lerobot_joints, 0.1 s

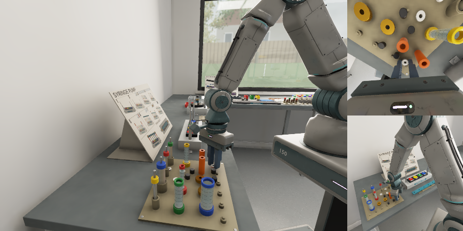R joints 12 30 4 126 -5 25 -29, 452 -60 25, -1 0 -100, 41 -91 0, 17. Torso joints 491. Camera 679 421 338, -17 -95 -26, -98 18 -1
{"j1.pos": 11.7, "j2.pos": 29.7, "j3.pos": 3.6, "j4.pos": 126.2, "j5.pos": -4.6, "j6.pos": 24.6, "j7.pos": -28.8, "grip.pos": 16, "t1.pos": 490.8}

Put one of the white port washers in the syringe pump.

{"j1.pos": 12.3, "j2.pos": 25.4, "j3.pos": 4.3, "j4.pos": 125.9, "j5.pos": -4.0, "j6.pos": 29.4, "j7.pos": -29.3, "grip.pos": 0, "t1.pos": 491.0}
